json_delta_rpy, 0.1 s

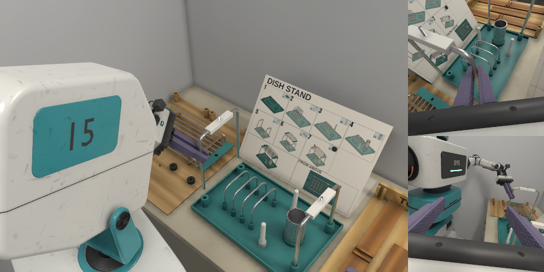R 340 -246 325, -34 94 -7, 94 34 -2, 128. L 424 281 215, 57 -51 -64, -67 -74 0, 9. Base. Camera 29 -368 990, 39 62 -68, 81 -58 -7

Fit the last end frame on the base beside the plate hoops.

{"left": {"position": {"x": -2.5, "y": -3.0, "z": -5.0}, "rotation": {"roll": 0.0, "pitch": 0.1, "yaw": -0.5}, "grip": 0.00}}
